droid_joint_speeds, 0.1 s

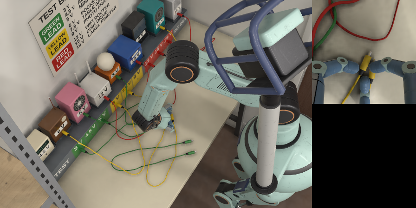R joints -30 46 109 132 -48 42, 381 93 7, 2 -57 -82, -86 -43 27, 21, tips 0 -18 132, 16 10 133, -16 11 133. Torso joints 287. Base. Camera -164 806 1541, 34 -41 -84, -83 -55 -7

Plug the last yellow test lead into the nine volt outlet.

[0.00, -0.01, 0.01, -0.01, 0.00, 0.01, 0.92, 0.000, 0.000, 0.000, 0.000, 0.000, 0.000, 0.002, 0.003, -0.010, -0.001, 0.000, 0.000, 0.00]
